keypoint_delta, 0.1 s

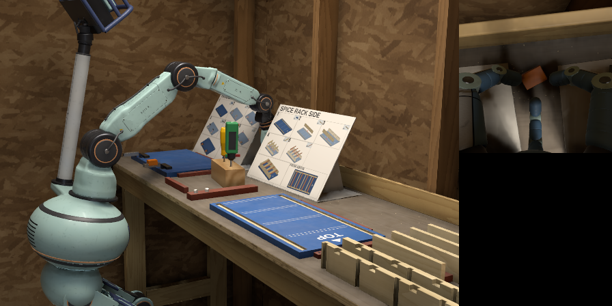R 195 515 2447, 30 94 15, -10 19 -98, 41, tips 0 -28 133, 24 15 133, -25 14 133. Base. Camera 548, 0 19 98, 100 0 0

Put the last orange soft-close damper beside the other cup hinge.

R501502501500499504499501496t500499500i500500500m500500500 B500500500
